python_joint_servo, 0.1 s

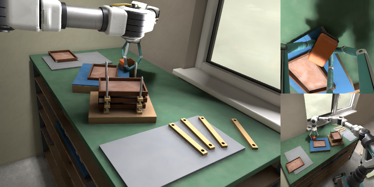R joints 80 70 -76 61 -88 87 -43, 574 -548 857, 3 11 -99, -83 -55 -9, 36, tips 0 -42 199, 6 15 194, -4 15 194. Torso joints 300. Base. Camera -606 -573 1290, 90 -4 -44, -1 -100 8
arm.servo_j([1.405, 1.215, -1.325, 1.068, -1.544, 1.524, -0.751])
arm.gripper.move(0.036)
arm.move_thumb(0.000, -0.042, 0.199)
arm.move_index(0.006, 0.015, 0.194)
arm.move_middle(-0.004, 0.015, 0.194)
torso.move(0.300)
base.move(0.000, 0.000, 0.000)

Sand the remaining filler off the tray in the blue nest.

arm.servo_j([1.383, 1.264, -1.318, 1.113, -1.530, 1.516, -0.758])
arm.gripper.move(0.021)
arm.move_thumb(0.000, -0.009, 0.191)
arm.move_index(-0.008, -0.005, 0.186)
arm.move_middle(0.009, -0.005, 0.186)
base.move(0.000, 0.000, -0.001)
